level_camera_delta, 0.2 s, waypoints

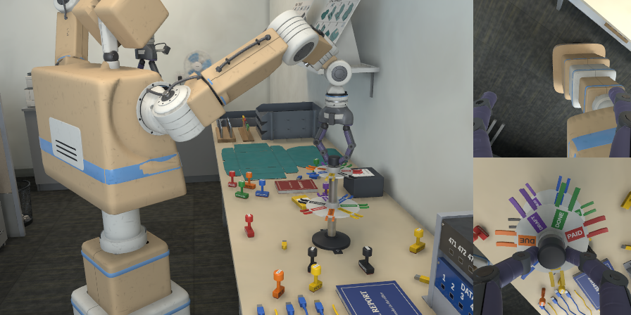R 258 380 1200, 0 100 1, 87 0 -49, 24, tips 0 -21 145, 0 20 146. L -293 222 1497, 0 100 0, 66 0 -75, 126, tips 0 75 146, 0 -74 147. Base. Camera 635, -1 29 96, 100 3 0

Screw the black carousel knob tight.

R501499500500580500485t500519492i500474489 L500500501500500500500 B499500499
